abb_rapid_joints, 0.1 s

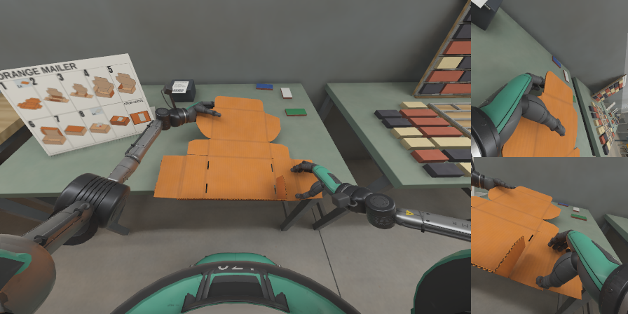R joints 3 90 -47 131 -39 -21 141, 371 -210 863, 22 51 -83, 97 -1 25, 75, tips 16 1 124, 21 91 126, 4 91 126, -11 91 121, -28 93 108. L joints 47 17 -26 50 104 -46 18, 668 68 941, -1 -100 -9, -96 -2 27, 96, tips 15 12 123, 21 -105 124, 4 -106 125, -13 -107 122, -28 -104 102. Torso joints 292. Base. Head 0 48. Camera 110 1 1340, 61 0 -79, 0 -100 0
T_ROB_R: MoveAbsJ [2.6,90.1,-46.7,131.0,-39.2,-21.4,141.5], vmax, fine, tool0;
T_ROB_R: g_MoveTo 74.9;
T_ROB_R: Set_thumb [15.6,0.9,123.6];
T_ROB_R: Set_index [20.8,90.6,125.8];
T_ROB_R: Set_middle [4.3,91.0,125.5];
T_ROB_R: Set_ring [-11.1,91.3,121.2];
T_ROB_R: Set_little [-28.0,93.0,107.9];
T_ROB_L: MoveAbsJ [46.6,16.8,-26.4,50.2,103.8,-46.3,17.7], vmax, fine, tool0;
T_ROB_L: g_MoveTo 96.0;
T_ROB_L: Set_thumb [15.4,11.9,122.8];
T_ROB_L: Set_index [21.4,-105.5,124.3];
T_ROB_L: Set_middle [4.1,-106.2,125.1];
T_ROB_L: Set_ring [-12.5,-106.9,121.6];
T_ROB_L: Set_little [-28.1,-104.4,102.2];
Set_torso [292.3];
Set_base [0.0,0.0,0.0];
Set_head [0.0,47.9];

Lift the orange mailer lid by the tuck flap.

T_ROB_R: MoveAbsJ [5.3,88.9,-45.3,130.0,-11.4,-17.7,118.7], vmax, fine, tool0;
T_ROB_R: g_MoveTo 75.0;
T_ROB_R: Set_thumb [11.7,1.0,123.6];
T_ROB_R: Set_index [20.8,89.9,125.8];
T_ROB_R: Set_middle [4.3,90.3,125.6];
T_ROB_R: Set_ring [-13.6,91.2,121.7];
T_ROB_R: Set_little [-27.1,92.8,108.1];
T_ROB_L: MoveAbsJ [46.7,16.7,-26.4,50.1,103.7,-46.1,17.9], vmax, fine, tool0;
T_ROB_L: Set_thumb [15.3,12.5,123.5];
T_ROB_L: Set_index [21.4,-105.5,124.5];
T_ROB_L: Set_middle [3.8,-105.9,125.3];
Set_base [0.1,-0.1,0.0];
